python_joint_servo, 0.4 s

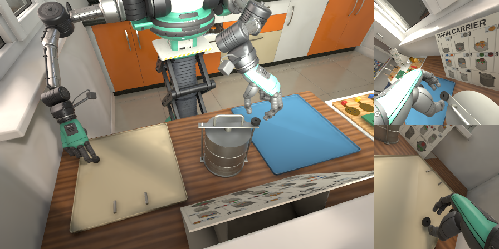R joints 90 94 -110 91 107 -28 -25, 445 -527 62, 1 0 -100, 99 17 1, 35, tips 15 22 125, 24 71 126, 6 72 126, -10 41 66, -22 39 60. L joints 88 -5 -68 48 30 -100 86, 650 2 237, 1 0 -100, -72 -70 0, 33, tips 15 -23 124, 24 -71 125, 6 -71 125, -10 -40 66, -21 -39 60. Torso joints 254. Base. Camera 987 -325 624, -68 22 -70, 35 94 -5
right.servo_j([1.569, 1.633, -1.914, 1.581, 1.867, -0.491, -0.439])
right.gripper.move(0.035)
right.move_thumb(0.015, 0.022, 0.125)
right.move_index(0.024, 0.071, 0.126)
right.move_middle(0.006, 0.072, 0.126)
right.move_ring(-0.010, 0.041, 0.066)
right.move_little(-0.022, 0.039, 0.060)
left.servo_j([1.537, -0.087, -1.184, 0.838, 0.526, -1.750, 1.505])
left.gripper.move(0.033)
left.move_thumb(0.015, -0.023, 0.124)
left.move_index(0.024, -0.071, 0.125)
left.move_middle(0.006, -0.071, 0.125)
left.move_ring(-0.010, -0.040, 0.066)
left.move_little(-0.021, -0.039, 0.060)
torso.move(0.254)
base.move(0.000, 0.000, 0.000)

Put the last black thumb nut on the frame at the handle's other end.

right.servo_j([1.558, 1.623, -1.922, 1.573, 1.876, -0.472, -0.446])
right.gripper.move(0.038)
right.move_thumb(0.015, 0.021, 0.125)
right.move_index(0.024, 0.073, 0.126)
right.move_middle(0.007, 0.073, 0.126)
right.move_ring(-0.010, 0.041, 0.065)
right.move_little(-0.021, 0.039, 0.059)
left.servo_j([1.528, -0.090, -1.184, 0.832, 0.521, -1.742, 1.505])
left.gripper.move(0.034)
left.move_index(0.024, -0.070, 0.125)
left.move_ring(-0.010, -0.040, 0.065)
